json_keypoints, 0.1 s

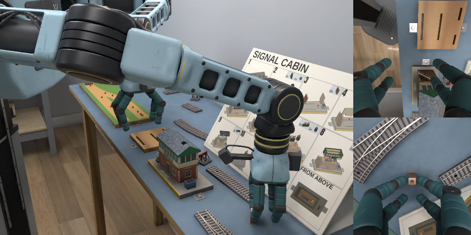R 593 -256 892, 0 0 -100, 5 100 0, 16, tips 19 -16 131, 19 16 131, -19 16 131, -19 -16 131. L 320 1 968, 1 0 -100, 87 49 1, 69, tips 18 42 131, 19 -42 131, -19 -42 131, -19 42 131. Base. Camera 454 -816 1310, -4 92 -38, 100 5 -1
{"right": {"points": [593.2, -255.3, 1012.2, 591.9, -273.5, 892.2, 593.9, -237.9, 892.1], "thumb": [18.6, -16.2, 130.9], "index": [18.6, 15.7, 131.4], "middle": [-18.6, 15.7, 131.4], "ring": [-18.6, -15.7, 131.4]}, "left": {"points": [319.1, 0.8, 1088.4, 359.0, 22.8, 968.9, 281.8, -20.5, 967.9], "thumb": [18.3, 42.3, 131.3], "index": [18.6, -42.4, 131.1], "middle": [-18.6, -42.3, 131.1], "ring": [-18.6, 42.2, 131.4]}, "base": [0.0, 0.0, 0.000]}

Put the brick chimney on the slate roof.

{"right": {"points": [593.3, -255.2, 1012.2, 592.2, -268.6, 892.2, 593.7, -242.5, 892.1], "thumb": [18.6, -12.1, 130.9], "index": [18.6, 9.7, 131.4], "middle": [-18.6, 9.7, 131.4], "ring": [-18.6, -9.7, 131.4]}, "left": {"points": [319.0, 0.8, 1088.4, 358.8, 22.7, 968.9, 281.7, -20.5, 967.9], "thumb": [18.3, 42.8, 131.3], "middle": [-18.6, -41.6, 131.1], "ring": [-18.6, 42.6, 131.4]}, "base": [0.1, -0.1, -0.001]}
